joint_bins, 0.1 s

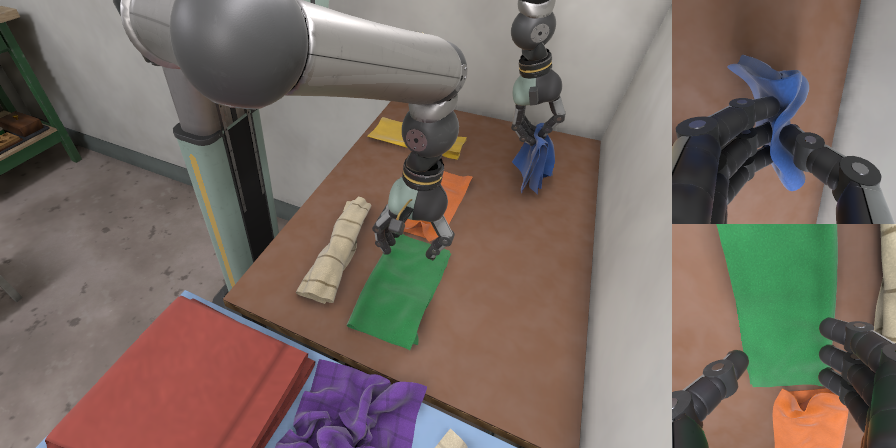R joints 107 37 -119 118 -68 3 -13, 459 -183 904, 1 -1 -100, -100 -1 -1, 56, tips 0 -38 145, 23 36 147, 0 36 146, -23 36 146. L joints 107 38 -116 102 -68 -11 -26, 612 232 943, 34 10 -94, 94 0 34, 0, tips 0 6 143, 23 -13 146, 0 -12 148, -23 -13 146. Torso joints 732. Base. Camera 565 -669 1429, -33 63 -70, 89 45 -2

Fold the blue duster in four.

128 128 128 128 128 128 128 113 128 128 128 128 128 128 128 128 128 128 128 128 126 130 127 134 129 123 131 0 128 128 128 128 128 128 128 128 128 128 128 128 128 128 128 128
